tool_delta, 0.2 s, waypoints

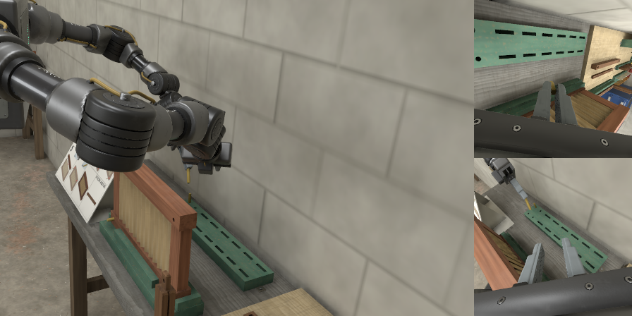R -24 437 1083, 7 62 78, 100 -4 -6, 28. L -100 564 1383, 37 75 -55, 27 -65 -71, 8. Base. Camera 790, 4 35 93, 100 -10 0

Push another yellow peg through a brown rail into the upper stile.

R531467537496500491500 L484551475464492503492
